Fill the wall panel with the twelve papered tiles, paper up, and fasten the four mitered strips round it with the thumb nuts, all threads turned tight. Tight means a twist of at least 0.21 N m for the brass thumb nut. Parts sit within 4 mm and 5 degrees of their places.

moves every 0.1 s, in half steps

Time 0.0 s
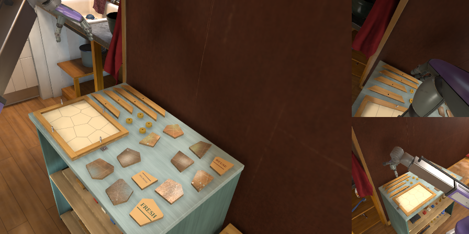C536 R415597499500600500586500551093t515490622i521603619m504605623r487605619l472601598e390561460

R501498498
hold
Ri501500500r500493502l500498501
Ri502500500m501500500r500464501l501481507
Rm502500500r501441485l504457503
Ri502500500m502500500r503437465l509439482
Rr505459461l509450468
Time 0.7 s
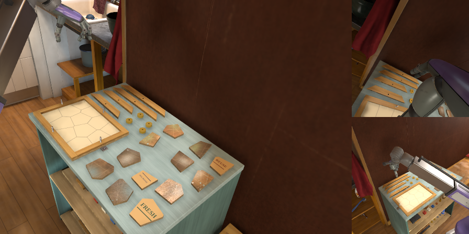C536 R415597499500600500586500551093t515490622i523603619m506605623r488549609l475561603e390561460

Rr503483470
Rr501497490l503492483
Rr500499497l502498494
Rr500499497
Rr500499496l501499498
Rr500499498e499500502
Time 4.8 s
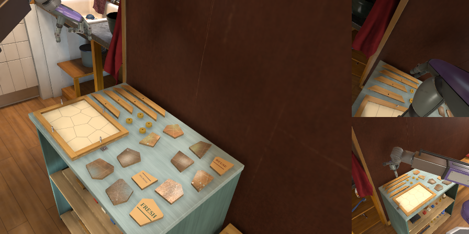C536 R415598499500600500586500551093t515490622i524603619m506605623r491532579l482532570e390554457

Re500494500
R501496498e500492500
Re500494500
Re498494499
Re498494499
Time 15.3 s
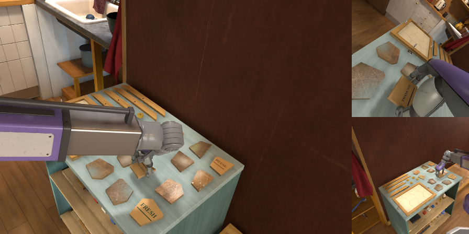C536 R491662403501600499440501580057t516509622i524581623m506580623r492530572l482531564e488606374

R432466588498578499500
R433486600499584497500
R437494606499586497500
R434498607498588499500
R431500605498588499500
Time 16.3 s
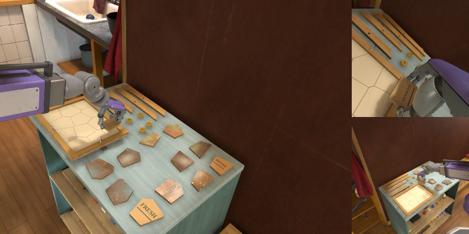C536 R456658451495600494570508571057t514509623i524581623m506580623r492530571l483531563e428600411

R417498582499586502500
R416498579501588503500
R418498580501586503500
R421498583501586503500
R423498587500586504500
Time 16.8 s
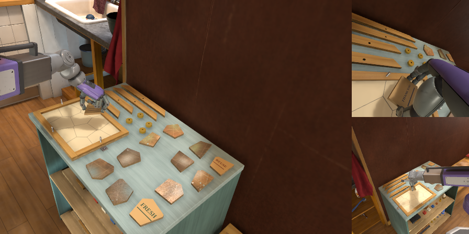C536 R435658472491600500599509505057t514509623i524581623m506580623r492530571l483531563e405600443

R426498586500584504500
R429498585500580504500
R436500577500574504500
R447504567502562505500
R462512547502546505500t501503499
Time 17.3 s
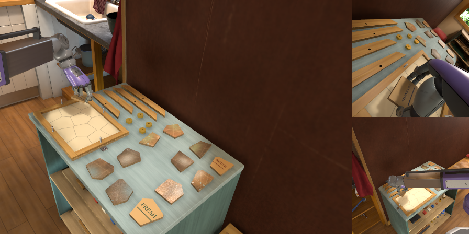C536 R418658492491599507582511444057t514509623i524581623m506580623r492530571l483531563e394601476

R476522531501530503500
R487520514499516502500
hold
hold
hold
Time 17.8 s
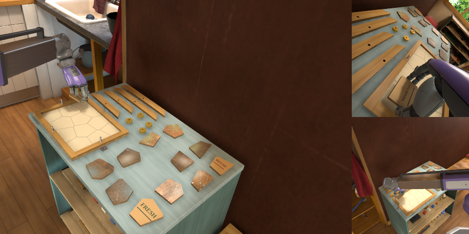C536 R414662497491599508573512433056t516509622i524581623m506580623r492530571l483531563e393604484

hold
Rt498503499
R500500500
R500520500502500501500
R500546500
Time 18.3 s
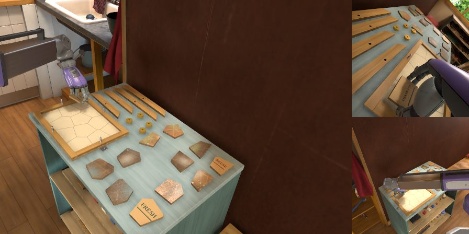C536 R414665497491599508573513433056t515509622i524581623m506581623r492530571l483531563e393605484

R501550498
R500534500
R500516500
R502504501
R502498501
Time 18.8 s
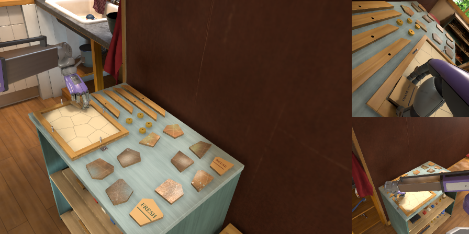C536 R414671497490599508573513433056t514509622i524581623m506581623r492530571l483531563e393612484

hold
hold
Rt500502500m500496500
Rt500501500i500499500m500498500r500500499
Rt500499500i500501500m500501500r500500501l500500501
Rr499500500l499500500
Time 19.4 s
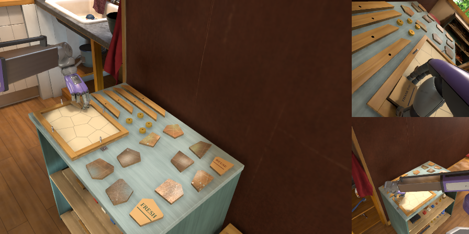C536 R414671498490599508573513433058t515508622i524582623m506582623r492530571l482531563e393612484

R497498503i500501500m500501500r500500499l501500500
R492496508t500499500i500501500m500501500r500500499l501500500
R490496509t500498500i500503500m500502500l501500500
R491496505t500494500i500507500m500508500r500500501l500500502
R498496499i500507500r500501503l500500504
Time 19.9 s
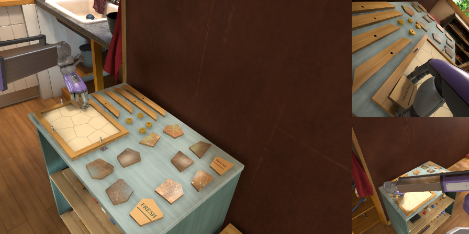C536 R413671499491599508573513433068t514504622i524587623m506587623r492530572l482531564e392612486

R504494495t501497500l500500504
Rt501501500i500502500r500501503l500500504
Rr499501503l500501502
Rl500501502
Rr499500502l500501502
Rl500501502
R499484497i500501500r500500501l500501502
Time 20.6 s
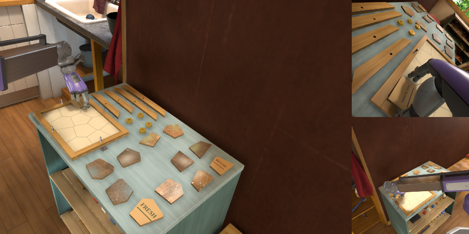C536 R413671499490599508573513433071t515504622i524590623m506591623r491531578l482532569e392611486

R499460497
R498442499499484497500
R497438503498460495500
R491452507495436491500
R488474508496418489500
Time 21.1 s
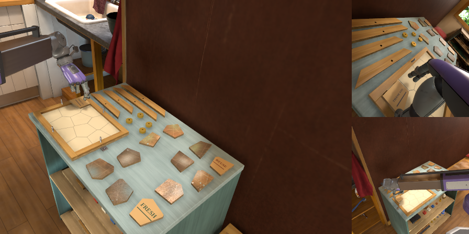C536 R412659499492600505587509452072t515504622i524591623m506591623r491531578l482532570e388602482

R485490509497408486500
R486496507500404485500
R486498507500404485500
R485500504504406486500
R485500504506406487500
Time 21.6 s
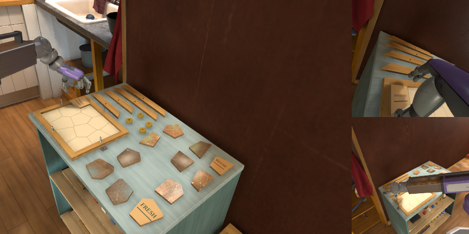C536 R409658502502600500596498529072t515504622i524591623m506591623r491531578l482532570e381603465

R488498503509410489500
R489500504508418491500
R492506503509428493500
R495512502509442495500
R496520500508456497500
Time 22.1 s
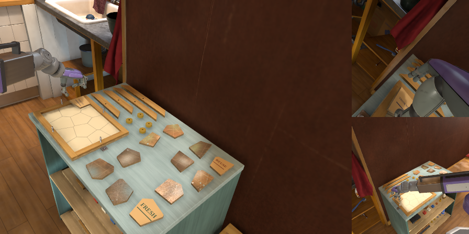C536 R407659503508599509557488581072t515504622i524591623m506591623r491531578l482532570e388606449

R498518499505474498500
R498510499504488500500
hold
hold
hold
hold
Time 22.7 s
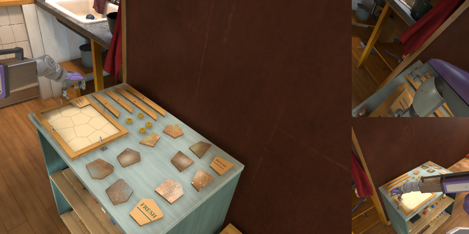C536 R406662504507599513547485587072t515504622i524591623m506591623r491531578l482532570e390609447

R501522498499500502500
R501540498
R503534499
R501512498
hold
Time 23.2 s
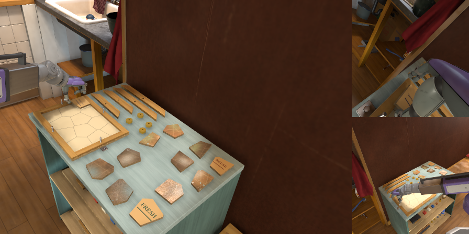C536 R407668504506599513547486587072t515504622i524591623m506591623r491531578l482532570e390614447

hold
hold
R501500498
R501502498498500499500
R501506498
R500508500
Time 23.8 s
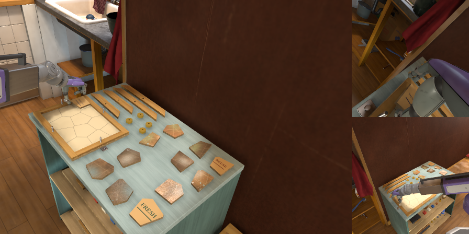C536 R406669504507599512547486587072t515504622i524591623m506591623r491531578l482532570e390615448

R501508498
R501506498
R501504498
hold
hold
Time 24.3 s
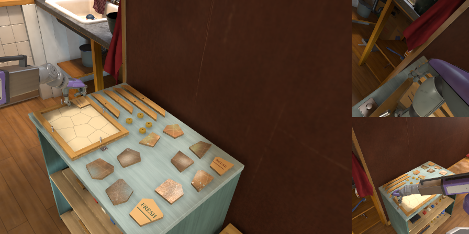C536 R406671504507599512547486587072t515504622i524591623m506591623r491531578l482532570e390616448

hold
R502498501
R503498503
R505498504
R505498504
R503498503
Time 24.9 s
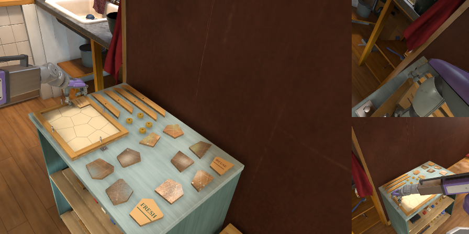C536 R407671505507599512547486587072t515504622i524591623m506591623r491531578l482532570e391616449

hold
hold
hold
R500494496
R499492493
hold
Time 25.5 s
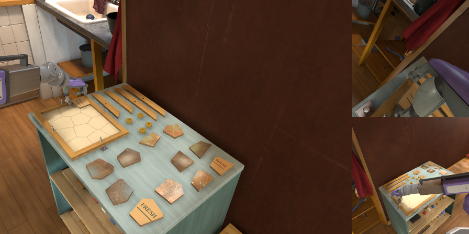C536 R407670504507599512547486587072t515504622i524591623m506591623r491531578l482532570e391616449

hold
hold
R499472497
R500448496499496502500
R502438490494474504500
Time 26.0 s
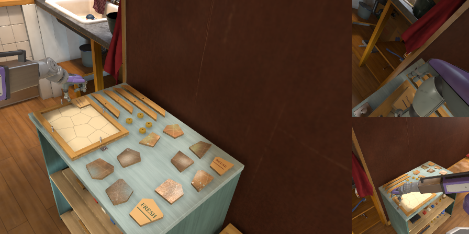C536 R407664504506599511545487589072t515504622i524591623m506591623r491531578l482532570e391612448

R504448485487448505500
R504468480482428505500
R503484477481416505500
R501494477481412503500
R499496478481414498500
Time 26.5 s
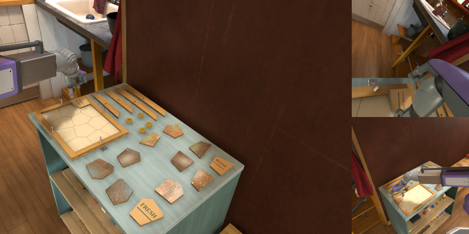C536 R407658499501600497483503598072t515504622i524591623m506591623r491531578l482532570e407602448

R498502480484422497500
R499506482485434496500
R500514485488450497500
R501520487491462496500
R501516492494480498500
